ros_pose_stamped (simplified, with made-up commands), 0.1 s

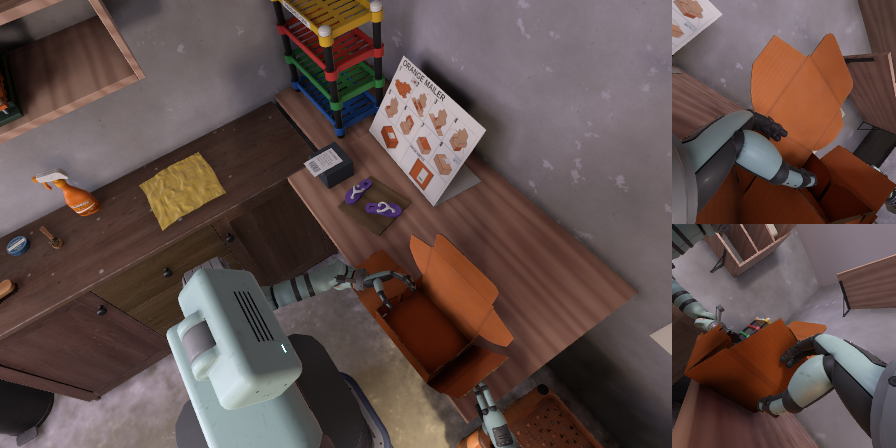R 414 -218 913, 26 76 -60, 20 57 80, 55, tips 13 6 104, 17 73 105, 4 73 105. L 420 80 905, 3 -100 3, -98 -4 -19, 63, tips 19 -3 105, 18 -77 106, 4 -79 105. Base. Camera 157 -247 1941, 20 51 -84, 84 -53 -12
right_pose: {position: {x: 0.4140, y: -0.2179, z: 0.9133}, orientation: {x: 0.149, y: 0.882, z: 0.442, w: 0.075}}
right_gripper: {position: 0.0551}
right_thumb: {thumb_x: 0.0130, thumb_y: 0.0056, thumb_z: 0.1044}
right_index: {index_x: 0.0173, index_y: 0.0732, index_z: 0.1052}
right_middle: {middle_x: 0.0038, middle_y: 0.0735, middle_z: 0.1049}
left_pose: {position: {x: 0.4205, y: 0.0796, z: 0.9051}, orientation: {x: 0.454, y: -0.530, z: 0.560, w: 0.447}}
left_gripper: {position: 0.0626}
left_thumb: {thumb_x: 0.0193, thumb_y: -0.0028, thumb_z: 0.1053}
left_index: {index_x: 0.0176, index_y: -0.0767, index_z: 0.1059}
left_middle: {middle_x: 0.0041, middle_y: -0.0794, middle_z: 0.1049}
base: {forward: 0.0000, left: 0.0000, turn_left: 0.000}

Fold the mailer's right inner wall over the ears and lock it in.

right_pose: {position: {x: 0.4215, y: -0.1801, z: 0.9291}, orientation: {x: 0.080, y: 0.912, z: 0.400, w: 0.038}}
right_thumb: {thumb_x: 0.0133, thumb_y: 0.0055, thumb_z: 0.1040}
right_index: {index_x: 0.0173, index_y: 0.0733, index_z: 0.1052}
right_middle: {middle_x: 0.0034, middle_y: 0.0737, middle_z: 0.1053}
left_pose: {position: {x: 0.4207, y: 0.0793, z: 0.9026}, orientation: {x: 0.451, y: -0.530, z: 0.563, w: 0.446}}
left_gripper: {position: 0.0594}
left_thumb: {thumb_x: 0.0126, thumb_y: -0.0043, thumb_z: 0.1053}
left_index: {index_x: 0.0176, index_y: -0.0764, index_z: 0.1059}
left_middle: {middle_x: 0.0030, middle_y: -0.0781, middle_z: 0.1049}
base: {forward: 0.0001, left: -0.0001, turn_left: 0.000}
